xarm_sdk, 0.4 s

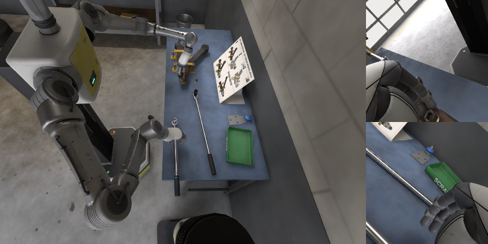R 486 -227 145, 0 0 -100, 99 17 0, 43, tips 14 21 134, 25 81 135, 7 80 136, -11 81 131. L 571 343 98, 0 0 -100, 49 87 0, 23, tips 15 -31 134, 26 -70 135, 7 -71 135, -11 -43 71. Base. Camera 442 -614 1025, 10 49 -87, 99 -8 7
right.set_servo_cartesian([486.0, -226.6, 145.4, 179.9, -0.2, 99.8])
right.set_gripper_position(353)
right.move_thumb(13.7, 21.0, 134.1)
right.move_index(25.1, 80.5, 135.0)
right.move_middle(6.5, 80.1, 135.5)
right.move_ring(-11.3, 81.1, 130.9)
left.set_servo_cartesian([570.6, 343.3, 98.3, -179.9, 0.2, 150.5])
left.set_gripper_position(191)
left.move_thumb(15.3, -30.9, 133.9)
left.move_index(25.8, -70.0, 135.4)
left.move_middle(6.6, -70.7, 134.9)
left.move_ring(-10.7, -43.4, 71.0)
base.move(0.0, 0.0, 0.0)

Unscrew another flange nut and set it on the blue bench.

right.set_servo_cartesian([486.4, -226.7, 145.3, 179.9, -0.2, 99.8])
right.set_gripper_position(354)
right.move_thumb(13.5, 20.1, 134.5)
right.move_middle(6.6, 80.0, 135.5)
right.move_ring(-11.3, 81.0, 131.0)
left.set_servo_cartesian([570.7, 343.1, 98.4, -179.9, 0.1, 151.6])
left.set_gripper_position(106)
left.move_thumb(16.3, -34.9, 133.9)
left.move_index(25.9, -62.6, 135.4)
left.move_middle(6.6, -64.4, 135.0)
left.move_ring(-10.7, -43.9, 71.1)
